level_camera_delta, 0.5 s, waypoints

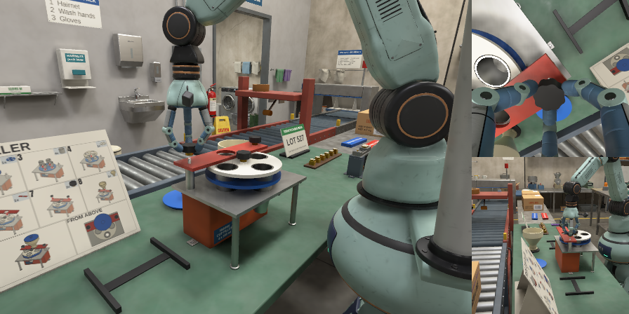R -108 165 621, 0 100 0, -94 0 33, 30, tips 0 -25 146, 20 12 146, -19 10 146. Base. Camera 426, 1 30 95, 100 -2 0

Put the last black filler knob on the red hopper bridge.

R500513500500500500486t500513495i486491494m514490493 B500500500
